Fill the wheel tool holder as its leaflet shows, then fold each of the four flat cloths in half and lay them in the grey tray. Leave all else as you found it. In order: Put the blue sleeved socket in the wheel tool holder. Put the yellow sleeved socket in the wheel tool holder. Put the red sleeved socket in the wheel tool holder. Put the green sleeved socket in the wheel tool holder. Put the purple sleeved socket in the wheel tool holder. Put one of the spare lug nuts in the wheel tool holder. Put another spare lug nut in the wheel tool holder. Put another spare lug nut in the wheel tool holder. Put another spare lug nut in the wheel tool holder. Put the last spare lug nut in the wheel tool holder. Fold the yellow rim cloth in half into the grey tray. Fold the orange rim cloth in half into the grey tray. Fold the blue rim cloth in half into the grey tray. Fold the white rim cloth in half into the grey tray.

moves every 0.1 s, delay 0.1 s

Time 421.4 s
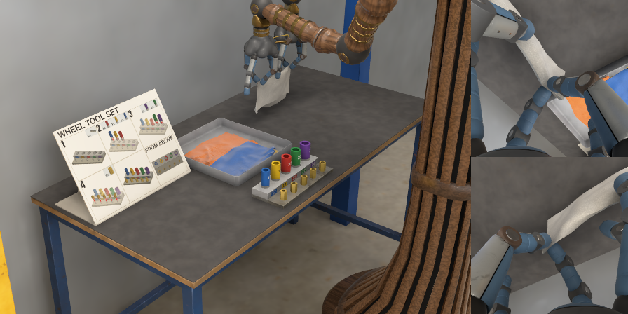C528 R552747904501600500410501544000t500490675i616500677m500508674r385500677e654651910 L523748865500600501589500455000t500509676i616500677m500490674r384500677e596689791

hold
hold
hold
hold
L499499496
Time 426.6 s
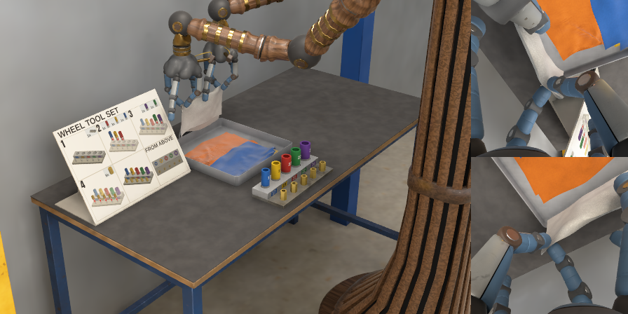C528 R487744845500600500410500545000t500490675i616500677m500508674r385500677e587648865 L457744807500600500596500471000t500509676i616500677m500490674r384500677e557687778

R501507500 L502508499500497500500
R502509500 L502510499500497500500
R503510500 L502510499500497500500
R503510499 L503511499500496500500
R503509498500501500500 L503511499500496500500
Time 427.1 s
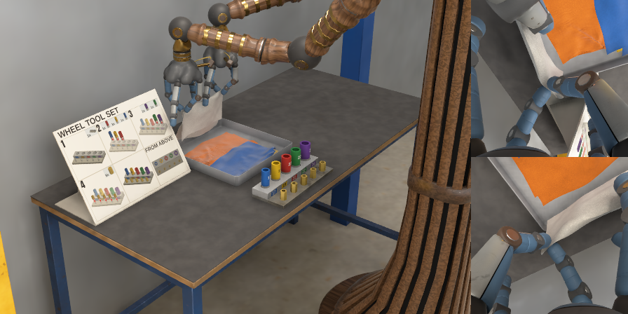C528 R488749845500600500410500545000t500490675i616500677m500508674r385500677e587650863 L457749806500600500597500476000t500509676i616500677m500490674r384500677e558688777

R503509498 L503510498500497500500
R504509498 L503508497
R505508496 L505508496
R507506495500500501500e500502499 L507507496500501500500
R508506494 L508507495500502500500
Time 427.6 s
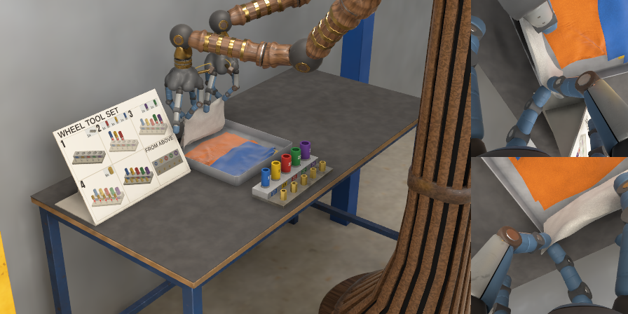C528 R489755844500600500411500545000t500490675i616500677m500508674r385500677e588653861 L458755805500600500598500481000t500509676i616500677m500490674r384500677e559690776

R509506494 L509506494500503500500
R510507493 L510507493500503500500
R511507493 L510507493500502500500
R511507493 L510507492500503500500
R510507493 L511507492500504500500
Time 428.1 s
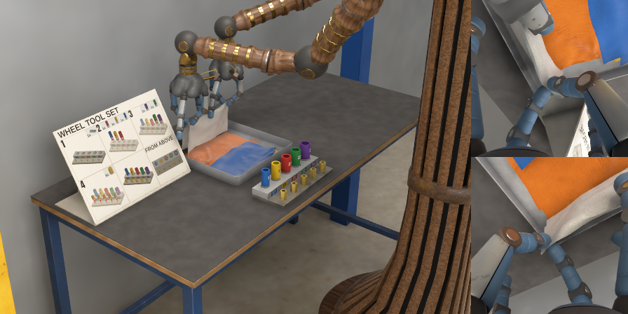C528 R493759840500600500411500545000t500490675i616500677m500508674r385500677e590656863 L462760802500600500597500476000t500509676i616500677m500490674r384500677e563694772

R510507492 L511507492500504500500
R512507492 L511507491500504500500
R512507491 L511507492500504500500
R512508491 L511507491500504500500e506505495
R512508492 L511508491500504499500e506505495
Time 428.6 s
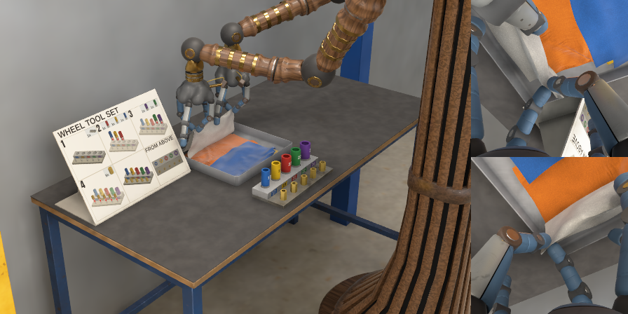C528 R498763836500600500411500545000t500490675i616500677m500508674r385500677e594660865 L468764798500600500595500469000t500509676i616500677m500490674r384500677e568699767

R511508492 L512508491500504499500e506506493
R511509491 L512509492500503500500e506506492
R512510491 L511510492500503500500
R512510492e502504498 L511510492500503500500
R511509492 L511509491500503500500
